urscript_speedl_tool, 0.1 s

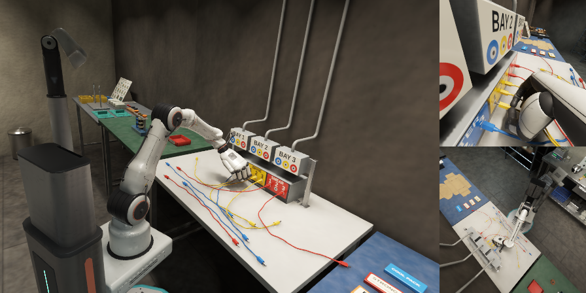R 191 645 1257, 35 90 26, 60 -1 -80, 0, tips 25 54 154, 27 76 157, 9 62 99, -14 58 88, -31 56 80. Base. Camera 686, 3 35 94, 100 -9 0

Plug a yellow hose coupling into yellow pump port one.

speedl(in_tool([0.000, 0.000, 0.000, 0.00, 0.00, 0.00]), a=5)
rq_move(255)
set_thumb([0.000, 0.000, 0.000])
set_index([0.000, 0.000, 0.000])
set_middle([0.000, 0.000, 0.000])
set_ring([0.000, 0.000, 0.000])
set_little([0.000, 0.000, 0.000])
set_base([0.000, 0.000, 0.00])
